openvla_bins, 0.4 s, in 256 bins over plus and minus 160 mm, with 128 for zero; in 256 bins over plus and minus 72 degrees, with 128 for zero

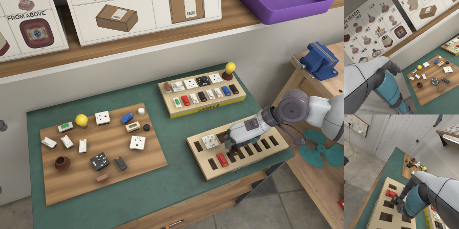R 226 111 853, -7 48 87, -99 9 -13, 6, tips 21 40 153, 24 76 154, 9 56 78. L -352 82 466, -5 56 82, 35 78 -52, 119, tips 22 14 152, 30 -130 154, 6 -130 154. Base. Camera 862, 5 -57 -82

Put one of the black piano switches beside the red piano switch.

157 138 141 152 111 116 0 128 128 128 128 128 128 128 128 128 128 128 128 128 128 128 255 128 128 128 128 128 128 128 128 128 128 128 128
